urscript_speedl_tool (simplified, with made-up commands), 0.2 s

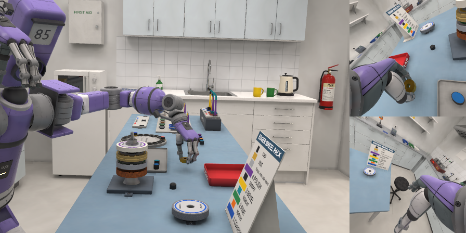R -334 64 779, 0 100 0, 88 0 -48, 96, tips 15 -12 123, 21 106 124, 4 106 125, -13 107 122. L 52 381 1327, 0 100 0, -63 0 77, 33, tips 15 -22 124, 24 -70 125, 7 -70 125, -10 -43 56. Base. Camera 427, 1 17 99, 100 -3 0

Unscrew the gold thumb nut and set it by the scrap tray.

right: speedl(in_tool([0.000, 0.000, 0.000, 0.00, 0.00, 0.00]), a=5)
right: rq_move(0)
right: set_thumb([0.000, 0.000, 0.000])
right: set_index([0.000, 0.000, 0.000])
right: set_middle([0.000, 0.000, 0.000])
right: set_ring([0.000, 0.000, 0.000])
left: speedl(in_tool([-0.027, 0.004, 0.100, 0.01, 0.01, -0.12]), a=5)
left: rq_move(207)
left: set_thumb([0.000, 0.000, 0.000])
left: set_index([0.000, 0.000, 0.000])
left: set_middle([0.000, 0.000, 0.000])
left: set_ring([0.000, 0.000, 0.000])
set_base([0.000, 0.000, 0.00])
